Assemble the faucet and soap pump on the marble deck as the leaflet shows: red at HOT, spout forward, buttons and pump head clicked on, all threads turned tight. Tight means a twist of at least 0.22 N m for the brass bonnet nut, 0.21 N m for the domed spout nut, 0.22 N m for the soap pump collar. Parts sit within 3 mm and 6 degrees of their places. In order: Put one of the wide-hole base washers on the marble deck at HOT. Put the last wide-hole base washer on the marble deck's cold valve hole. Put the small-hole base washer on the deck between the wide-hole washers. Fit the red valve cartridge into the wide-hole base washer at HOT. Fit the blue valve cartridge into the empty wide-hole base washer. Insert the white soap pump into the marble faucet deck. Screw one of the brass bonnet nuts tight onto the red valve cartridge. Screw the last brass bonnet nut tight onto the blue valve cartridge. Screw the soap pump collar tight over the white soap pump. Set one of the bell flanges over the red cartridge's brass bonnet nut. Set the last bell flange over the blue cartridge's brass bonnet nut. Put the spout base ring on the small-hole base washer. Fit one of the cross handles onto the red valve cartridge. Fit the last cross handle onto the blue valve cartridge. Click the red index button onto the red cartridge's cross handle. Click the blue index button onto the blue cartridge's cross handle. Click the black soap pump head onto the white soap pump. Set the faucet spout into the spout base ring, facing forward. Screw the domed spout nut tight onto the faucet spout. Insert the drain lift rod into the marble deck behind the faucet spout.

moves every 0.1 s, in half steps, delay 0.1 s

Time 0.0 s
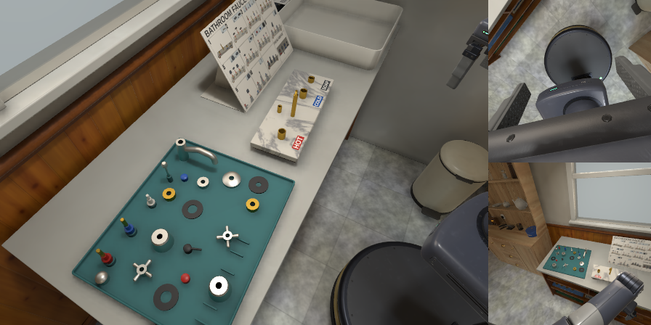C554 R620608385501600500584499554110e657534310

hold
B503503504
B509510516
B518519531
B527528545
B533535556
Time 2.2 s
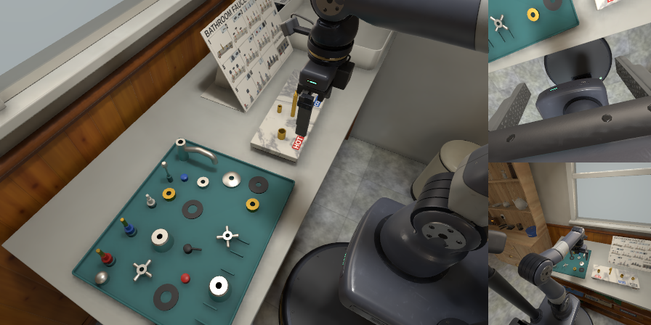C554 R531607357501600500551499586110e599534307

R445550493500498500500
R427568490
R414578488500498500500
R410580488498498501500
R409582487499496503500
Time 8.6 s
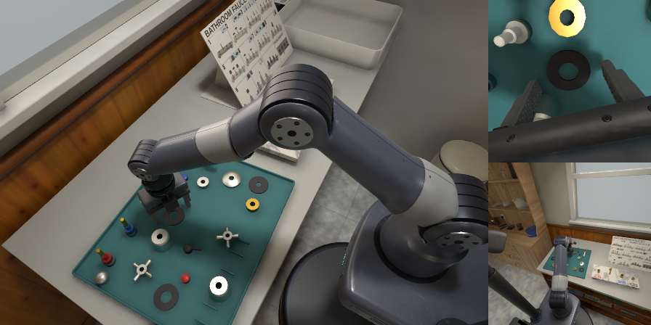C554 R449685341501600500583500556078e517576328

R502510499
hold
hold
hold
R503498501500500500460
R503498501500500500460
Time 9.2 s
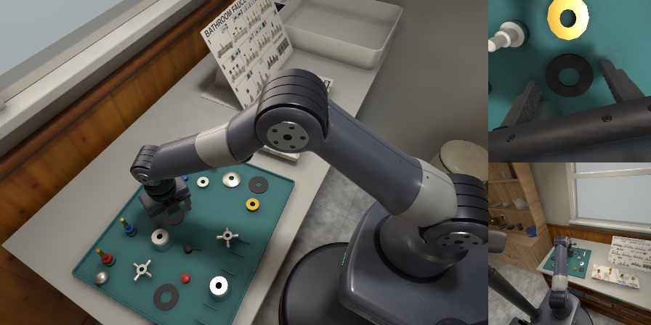C554 R449688341500600500583500557078e516577327

R503498501500500500460
R503498501500500500460
R503498501500500500490
R503498501500500500490
R505486501498500501490
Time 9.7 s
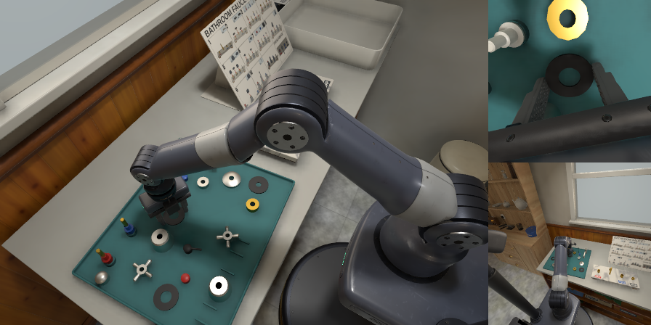C554 R449688341500600500582500557057e516577327

R513468502
R539454512500496500500
R577454529502490499500
R604458546500488500500
R615466557500486500500
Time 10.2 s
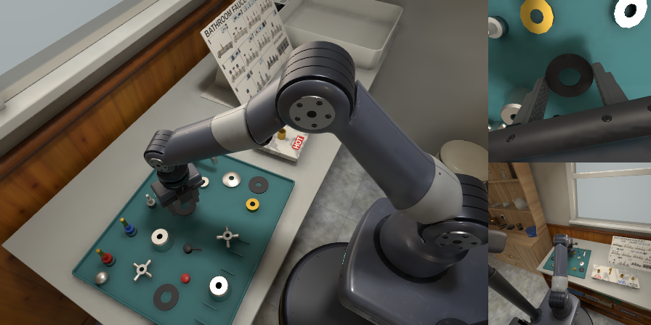C554 R460679346500600500580500560057e523568329

R613472566500484500500
R609474575502482499500
R603476581502480499500
R601474584502480499500
R597474589501482497500
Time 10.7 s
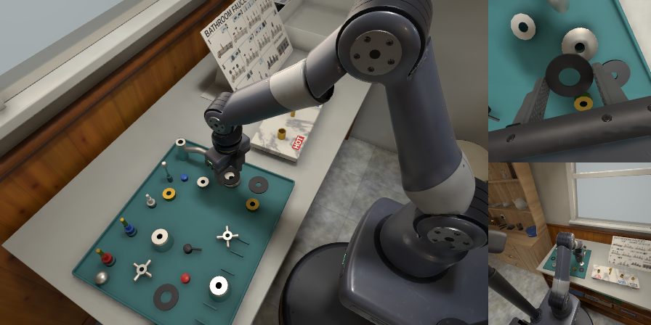C554 R489671365499600500569501573057e542553336

R594474593499482498500
R591474595500482500500
R590474598502482499500
R585480596502484499500
R580490597502486499500
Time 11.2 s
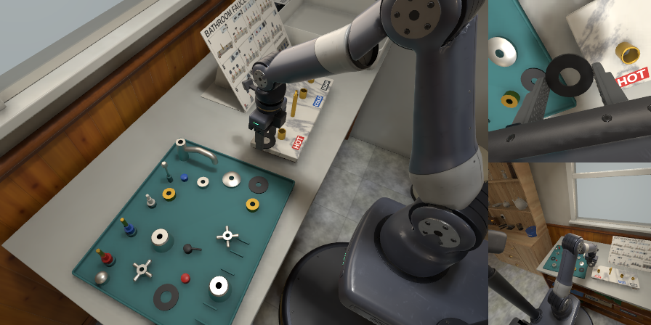C554 R514664391499600500555501583057e557547345

R564508576502490499500
R535528544
R513528518502498499500
R503514505
hold
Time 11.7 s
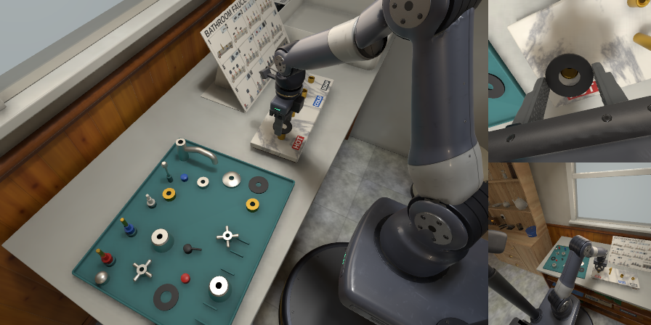C554 R526668405500600500550500587057e562550354

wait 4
R500500500
hold
hold
hold
R501500497
R502502496
R502506496
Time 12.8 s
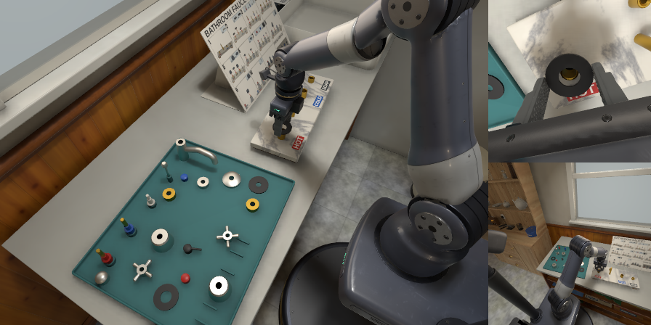C554 R525669404500600500550500587057e561550354

R502510496
R502510499
R502510499
R502510499
R502510499
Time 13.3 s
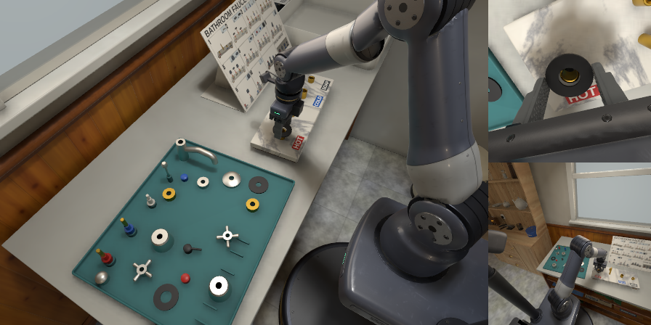C554 R526672404500600500550500587057e561551355

R500510500
R500512500
R502510499
R502510499
R502510499
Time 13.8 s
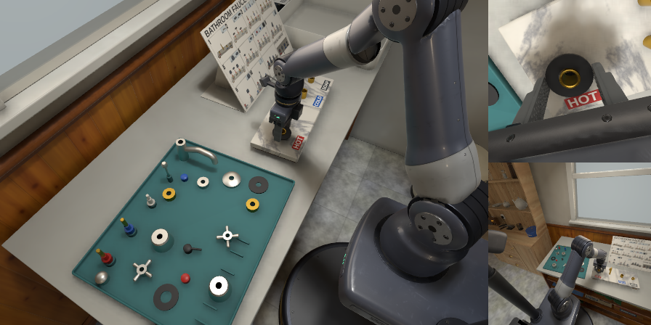C554 R526675404500600500550500587057e560553357

R500510500
R502510499
R502510499
R502510499
R500510500
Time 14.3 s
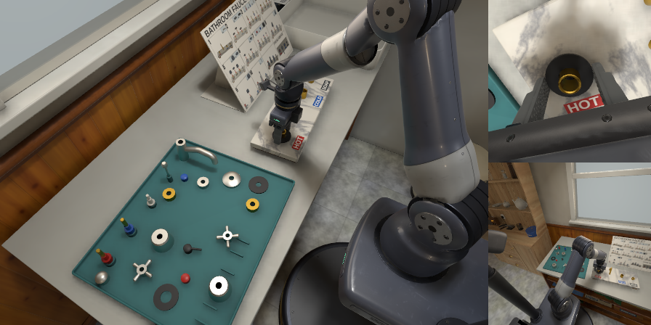C554 R526678404500600500550500587057e559554358

R500508500
hold
hold
R502500499500500500515
hold
hold
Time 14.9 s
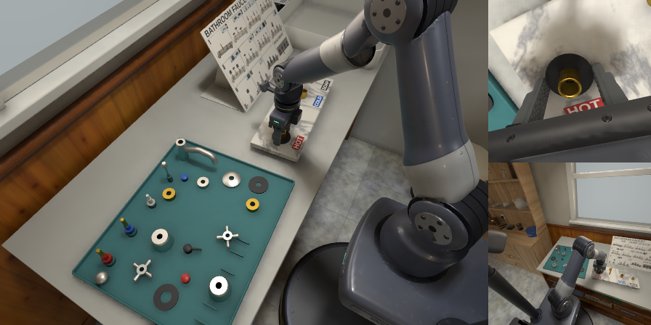C554 R525679404500600500550500587059e558555359

hold
R502496499
R502480499
R499462498
R495446491
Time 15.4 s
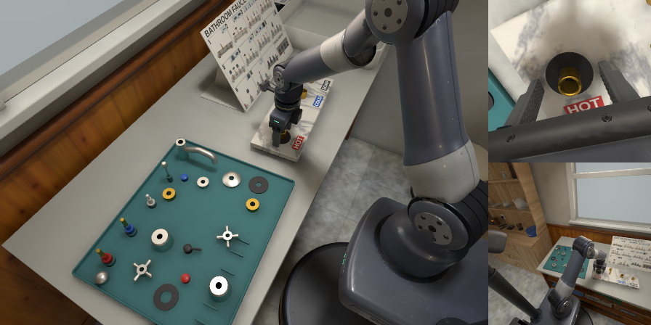C554 R526678404500600500550500587072e559554358

R488442479500504500500
R469456447500510500500
R447478415500516500506
R436494399500522500500
R434504395500524500500
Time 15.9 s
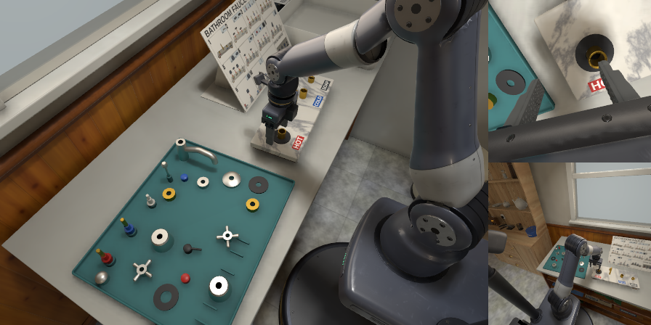C554 R518666393500600501556500583072e560547347

R435508397498526501500
R435508397498526501500
R435508397498528501500
R434508395498528501500
R434508395498528501500
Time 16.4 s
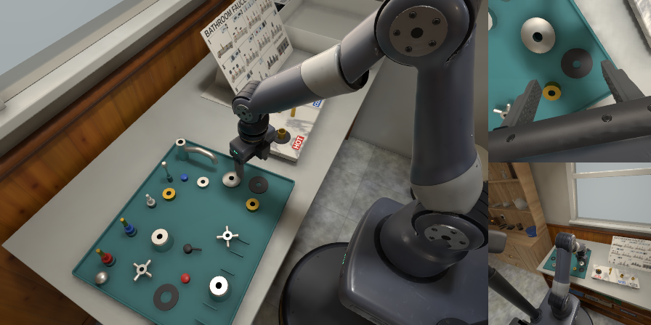C554 R500668365500600501574499567078e551547335

R434508395498530501500
R432508396498530501500
R432508396498530501500
R433508398498528501500
R433506398498528501500
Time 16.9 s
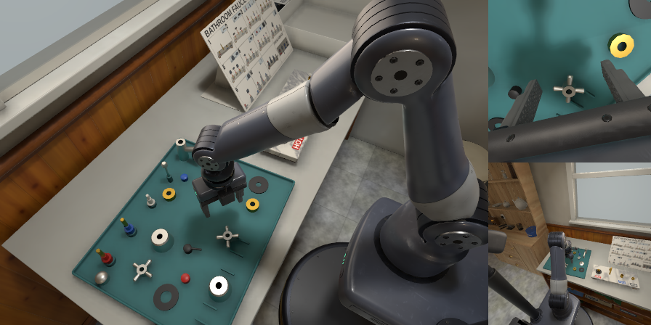C554 R481670336500600501590499544078e540551323

R432506396498528501500
R433506398498526501500
R432508396498524501500
R434510400498522501500
R439520404498520501500
